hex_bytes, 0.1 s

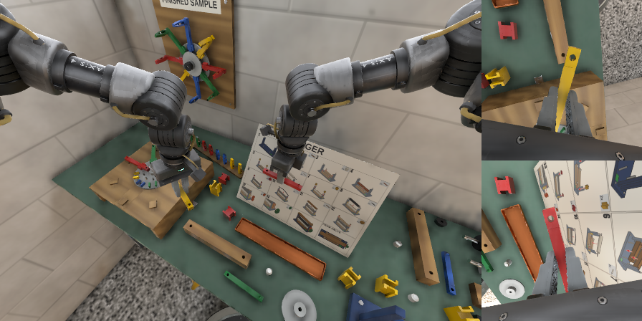R 125 469 366, 0 100 0, 56 0 83, 13. L -171 469 319, -10 99 -8, -81 -13 -57, 13. Base. Head 0 47. Camera 666, 0 73 68, 100 0 0

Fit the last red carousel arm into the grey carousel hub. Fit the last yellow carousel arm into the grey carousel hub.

800800800800800800FFF800800800800800800FFF8458028B9800800
